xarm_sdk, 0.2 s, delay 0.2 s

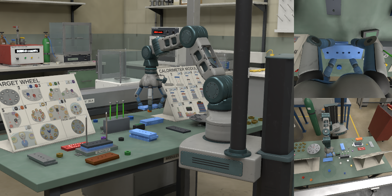R 561 -266 962, 1 0 -100, 86 51 0, 70, tips 0 -44 156, 44 0 157, 0 45 157, -45 0 157. Base. Camera -549 1473 1342, 54 -83 -16, -84 -55 1
arm.set_servo_cartesian([560.8, -266.1, 962.1, 179.8, 0.4, 120.8])
arm.set_gripper_position(373)
arm.move_thumb(0.0, -44.4, 156.3)
arm.move_index(44.1, 0.0, 157.2)
arm.move_middle(0.0, 45.0, 156.9)
arm.move_ring(-44.7, 0.0, 157.1)
base.move(0.0, 0.0, 0.0)

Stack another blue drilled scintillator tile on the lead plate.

arm.set_servo_cartesian([532.4, -163.2, 1022.3, 180.0, 0.0, 120.8])
arm.set_gripper_position(295)
arm.move_thumb(0.0, -30.0, 152.2)
arm.move_index(19.5, 0.0, 148.8)
arm.move_middle(0.0, 21.2, 149.2)
arm.move_ring(-20.9, 0.0, 149.5)
base.move(0.1, 0.0, 0.0)
